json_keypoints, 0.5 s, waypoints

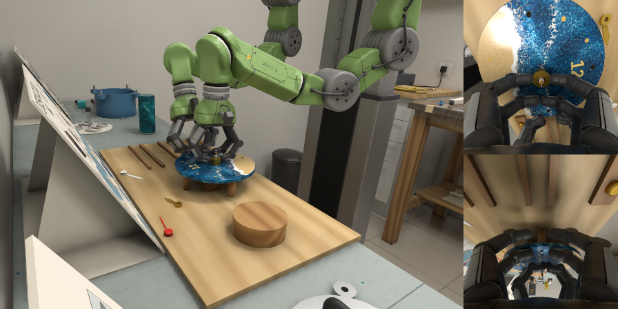R 484 -16 56, 1 43 -90, -100 2 0, 23, tips 18 -20 131, 18 19 130, -18 19 131, -18 -20 131. L 480 64 66, 0 0 -100, 97 -23 0, 21, tips 19 19 131, 18 -18 131, -18 -8 127, -18 8 127. Base. Camera 851 661 340, -54 -76 -35, -83 56 6
{"right": {"points": [482.9, -67.5, 164.9, 505.5, -16.9, 56.4, 462.4, -16.0, 56.3], "thumb": [18.4, -19.5, 131.1], "index": [18.4, 19.5, 130.5], "middle": [-18.4, 19.3, 130.6], "ring": [-18.4, -19.7, 130.6]}, "left": {"points": [479.6, 64.2, 185.8, 500.2, 59.6, 65.9, 460.0, 68.9, 65.7], "thumb": [18.8, 19.2, 130.9], "index": [18.4, -18.1, 130.7], "middle": [-18.4, -8.2, 126.9], "ring": [-18.4, 7.9, 126.8]}, "base": [0.0, 0.0, 0.000]}

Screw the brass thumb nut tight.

{"right": {"points": [482.6, -67.4, 162.0, 505.0, -17.1, 53.2, 461.9, -16.3, 53.2], "thumb": [18.4, -19.6, 131.1], "index": [18.4, 19.9, 130.6], "middle": [-18.4, 22.2, 132.5], "ring": [-18.4, -21.3, 131.7]}, "left": {"points": [475.1, 66.5, 185.1, 487.3, 59.9, 65.2, 463.8, 72.9, 65.1], "thumb": [18.2, 17.2, 130.1], "index": [19.4, -14.4, 129.2], "middle": [-18.4, -14.3, 129.7], "ring": [-18.4, 14.0, 129.6]}, "base": [-0.1, 0.0, 0.000]}
